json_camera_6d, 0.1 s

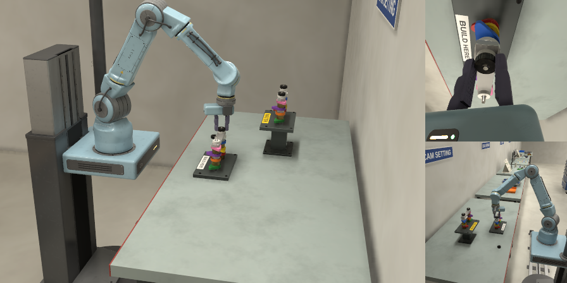R 45 -52 1879, -2 93 38, 99 -4 15, 26. Base. Camera 783, 2 -93 -37
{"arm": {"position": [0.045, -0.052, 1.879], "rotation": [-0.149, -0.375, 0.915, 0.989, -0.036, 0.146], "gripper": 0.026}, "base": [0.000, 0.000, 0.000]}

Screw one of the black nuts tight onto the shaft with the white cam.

{"arm": {"position": [0.046, -0.050, 1.874], "rotation": [0.249, -0.360, 0.899, 0.968, 0.111, -0.224], "gripper": 0.016}, "base": [0.000, 0.000, 0.000]}
